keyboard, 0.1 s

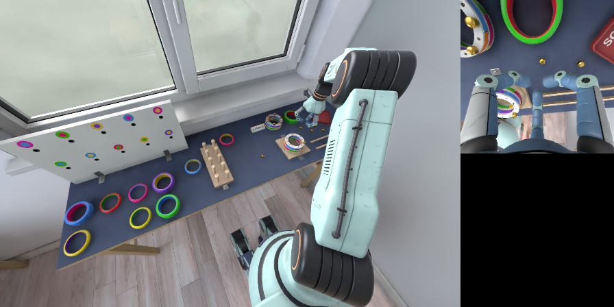R 389 574 582, -1 100 -1, 96 1 -29, 21, tips 0 -18 132, 16 9 132, -16 10 133. Base. Camera 640, 0 83 56, 100 0 0

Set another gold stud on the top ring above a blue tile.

> d1 f11 w5 x1
